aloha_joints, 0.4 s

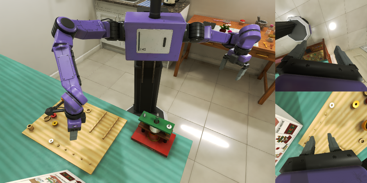R joints 118 41 38 80 -57 -77 -58, 599 -378 928, 10 -26 -96, -93 -36 0, 44. L joints 134 113 71 137 -15 -159 37, 290 409 1051, 0 0 -100, 87 50 0, 94. Torso joints 758. Base. Camera 978 -98 1553, -72 1 -69, 0 100 2
[2.335, 1.971, 1.244, 2.390, -0.263, -2.767, 0.653, 1.00, 2.059, 0.712, 0.669, 1.403, -0.995, -1.351, -1.018, 0.46, 0.758, 0.000, 0.000, 0.000]

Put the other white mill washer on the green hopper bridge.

[2.335, 1.970, 1.243, 2.389, -0.263, -2.767, 0.653, 1.00, 1.968, 0.853, 0.609, 1.229, -1.016, -1.265, -1.164, 0.46, 0.758, 0.000, 0.000, 0.000]
